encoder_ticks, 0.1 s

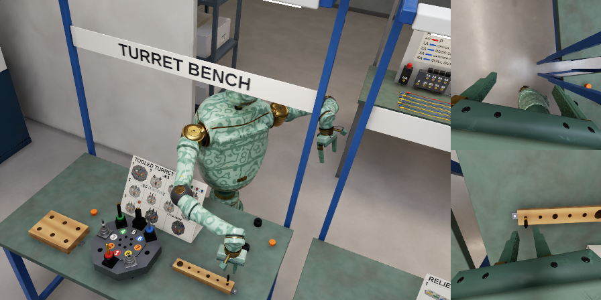R joints 77 38 -72 64 110 -110 103, 575 -325 143, -1 -1 -100, -69 -73 2, 28. L joints 73 86 -45 139 133 -125 112, 339 368 329, 31 11 -94, 30 -95 -1, 110. Torso joints 400. Base. Camera 1318 -885 1511, -65 43 -63, 50 86 7
2923,2482,1225,2775,3299,793,3215,28,2883,3030,1537,3627,3564,621,3317,110,400,0,0,2048

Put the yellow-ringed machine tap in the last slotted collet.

2910,2475,1229,2763,3278,817,3196,28,2883,3031,1538,3627,3563,623,3315,110,400,0,0,2048
